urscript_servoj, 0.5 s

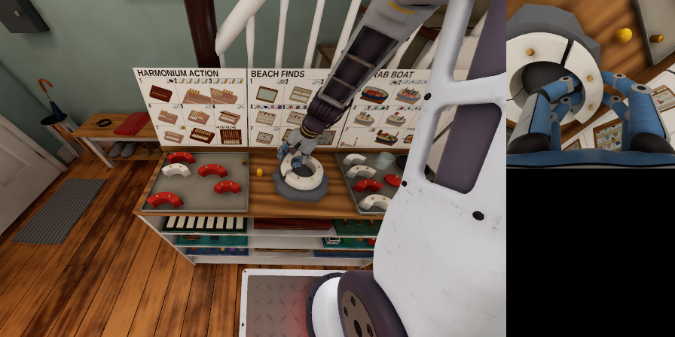R joints -1 25 126 32 24 -85, 751 60 78, 14 22 -97, 54 80 26, 25, tips 18 -20 146, 18 21 146, -18 20 146, -18 -21 146. Torso joints 404. Base. Camera 292 191 552, 66 1 -76, 2 -100 0
servoj([-0.0140, 0.4347, 2.2033, 0.5611, 0.4123, -1.4755])
rq_move(205)
set_thumb([0.018, -0.020, 0.146])
set_index([0.018, 0.021, 0.146])
set_middle([-0.018, 0.020, 0.146])
set_ring([-0.018, -0.021, 0.146])
set_torso([0.404])
set_base([0.000, 0.000, 0.0000])

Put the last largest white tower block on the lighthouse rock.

servoj([-0.0212, 0.4492, 2.1983, 0.4851, 0.4062, -1.4097])
rq_move(234)
set_thumb([0.018, 0.010, 0.130])
set_index([0.018, -0.021, 0.122])
set_middle([-0.018, -0.021, 0.122])
set_ring([-0.018, 0.020, 0.122])
set_base([0.000, 0.000, 0.0001])
